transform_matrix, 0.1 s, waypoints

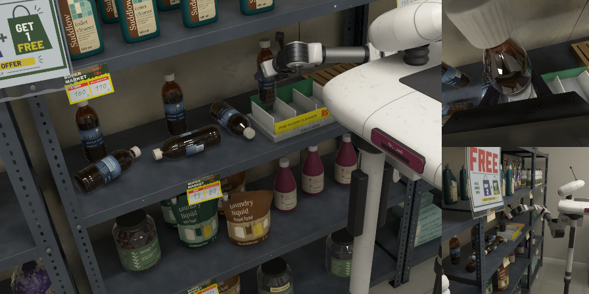R 755 43 1170, 82 0 -57, 0 -100 0, 58. Base. Camera -581 787 1881, 78 -32 -54, -44 -89 -10
matrix: 0.570 -0.002 0.822 0.755 0.002 -1.000 -0.003 0.043 0.822 0.003 -0.570 1.170; gripper: 0.058
base: 0.000 0.000 0.000

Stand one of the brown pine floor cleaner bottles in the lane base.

matrix: 0.568 0.002 0.823 0.756 0.004 -1.000 0.000 0.044 0.823 0.003 -0.568 1.145; gripper: 0.049
